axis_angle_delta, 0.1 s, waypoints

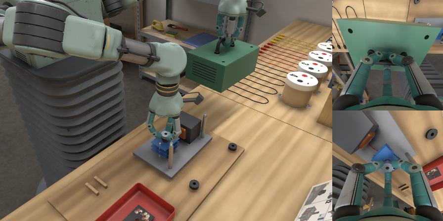R 502 6 106, 0 0 -100, 31 -95 0, 21, tips 0 -18 146, 15 9 146, -15 10 146. L 501 316 295, 0 0 -100, 50 -86 0, 0, tips 0 4 146, 5 -5 146, -5 -4 147. Base. Camera 869 -458 632, -50 63 -60, 77 63 2

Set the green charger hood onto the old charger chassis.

right position: 0.0 0.0 0.1; rotation: 0.00 0.00 -1.00 47.3; gripper: 0.6; thumb: 0.0 1.5 -0.7; index: -1.7 -1.1 -1.1; middle: 1.7 -1.3 -1.1
left position: -0.1 0.0 0.2; rotation: 0.90 0.43 0.04 0.1; gripper: 4.8; thumb: 0.0 -3.0 -2.3; index: -3.4 2.1 -3.6; middle: 3.6 2.2 -3.8
base: 0.0 0.1 0.0
